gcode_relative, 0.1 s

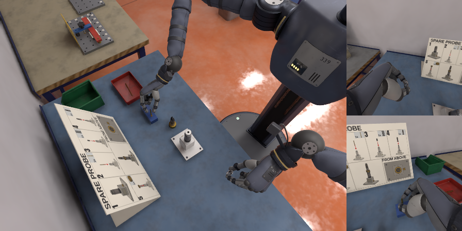R 543 -352 895, 39 47 -79, 77 -64 0, 5, tips 15 32 124, 15 61 125, 6 44 74, -10 40 66, -21 39 59. L 535 66 1054, 24 -56 -79, -92 -40 0, 2, tips 15 -35 124, 16 -58 126, 7 -45 63, -10 -43 56, -22 -42 51. Base. Camera 768 80 1723, -30 -37 -88, -76 65 -1

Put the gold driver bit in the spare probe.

T1 G91 G1 X-0.3 Y-0.1 Z0.2 A0.0 B0.0 C0.0 S1.9
T1 M100 (thumb) 0.0 4.1 0.0
T1 M100 (index) 0.3 -3.1 0.0
T2 G91 G1 X0.0 Y0.0 Z0.0 A0.0 B0.0 C0.0 S0.0
